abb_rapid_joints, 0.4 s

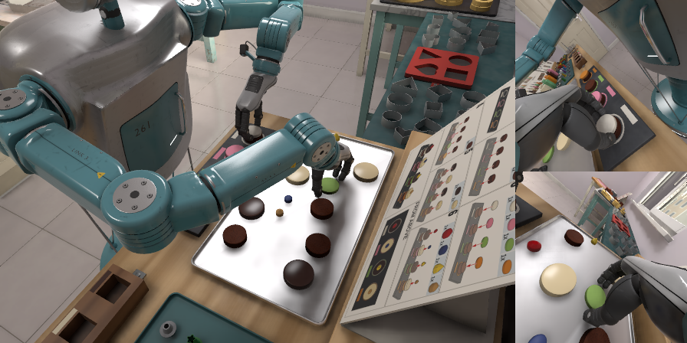R joints 99 13 -85 77 91 -56 -14, 582 59 818, 0 0 -100, 26 97 0, 56, tips 15 11 124, 21 82 125, 4 82 125. L joints 82 62 -65 142 95 -65 -15, 354 131 842, 0 0 -100, 0 100 0, 36, tips 14 -21 124, 21 -72 125, 4 -72 125. Torso joints 148. Base. Camera 740 -489 1403, -37 61 -70, 88 47 -6
T_ROB_R: MoveAbsJ [99.3,13.4,-84.6,77.3,90.6,-55.8,-13.7], vmax, fine, tool0;
T_ROB_R: g_MoveTo 55.9;
T_ROB_R: Set_thumb [15.0,11.2,124.4];
T_ROB_R: Set_index [21.1,82.3,125.1];
T_ROB_R: Set_middle [4.5,82.0,125.1];
T_ROB_L: MoveAbsJ [82.5,62.3,-65.0,141.5,94.6,-64.7,-15.0], vmax, fine, tool0;
T_ROB_L: g_MoveTo 36.1;
T_ROB_L: Set_thumb [14.2,-20.9,124.2];
T_ROB_L: Set_index [21.0,-71.6,125.0];
T_ROB_L: Set_middle [4.0,-72.2,125.0];
Set_torso [147.5];
Set_base [0.0,0.0,0.0];

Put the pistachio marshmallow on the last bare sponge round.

T_ROB_R: MoveAbsJ [99.3,13.3,-84.5,77.4,90.5,-56.0,-14.3], vmax, fine, tool0;
T_ROB_R: g_MoveTo 43.9;
T_ROB_R: Set_thumb [15.1,17.4,124.2];
T_ROB_R: Set_index [21.1,75.0,125.2];
T_ROB_R: Set_middle [4.5,75.4,125.1];
T_ROB_L: MoveAbsJ [82.5,62.4,-65.0,141.8,94.3,-64.6,-14.3], vmax, fine, tool0;
T_ROB_L: g_MoveTo 38.5;
T_ROB_L: Set_thumb [14.2,-19.4,124.2];
T_ROB_L: Set_index [21.0,-72.6,125.0];
T_ROB_L: Set_middle [4.0,-73.9,125.0];
Set_base [-0.2,0.0,0.0];
